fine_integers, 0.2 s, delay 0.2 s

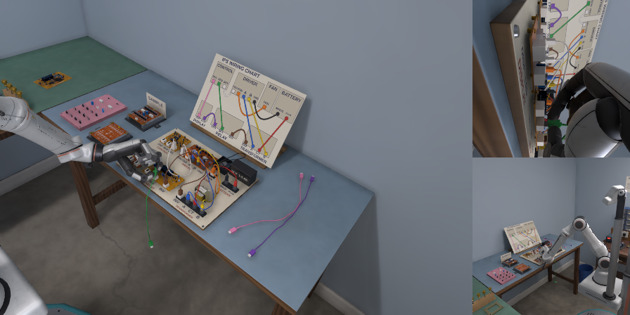R 661 5 861, 20 -85 -49, 95 5 30, 0, tips 18 53 153, 27 80 156, 9 64 89, -15 61 79, -31 60 72. Base. Camera 136 -671 1719, 62 42 -66, 63 -77 11
66148,525,86058,16021,14216,-5941,0,1766,5329,15345,2745,8012,15566,903,6431,8917,-1464,6141,7928,-3130,5962,7195,0,0,0

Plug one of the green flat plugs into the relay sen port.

66166,506,86273,16600,14286,-5603,0,2285,6315,14911,2810,7027,15073,905,6429,8926,-1499,6184,7906,-3031,5928,7180,-1,2,0
